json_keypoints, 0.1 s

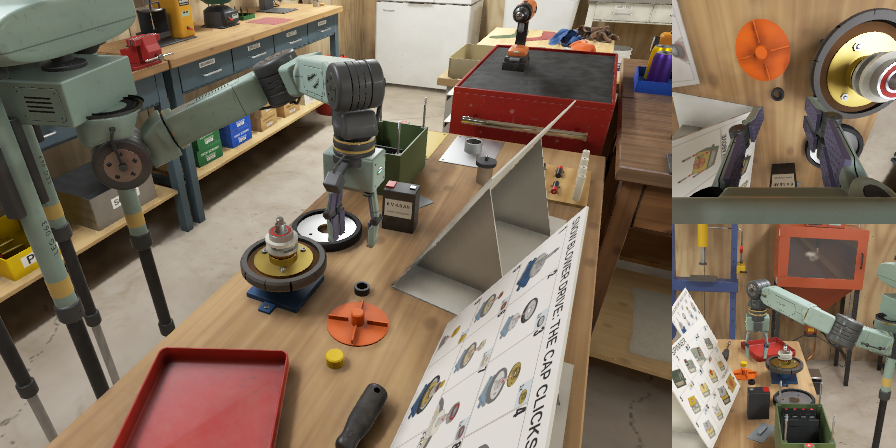R 727 -118 129, 0 0 -100, -97 23 0, 52. Base. Camera 856 -794 570, -20 83 -53, 98 22 -2
{"arm": {"points": [727.6, -117.6, 248.7, 762.4, -126.0, 128.6, 692.4, -109.4, 128.7]}, "base": [0.0, 0.0, 0.000]}

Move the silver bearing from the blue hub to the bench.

{"arm": {"points": [686.1, -123.0, 283.5, 720.5, -131.2, 163.3, 650.5, -114.5, 163.7]}, "base": [0.0, 0.1, 0.000]}
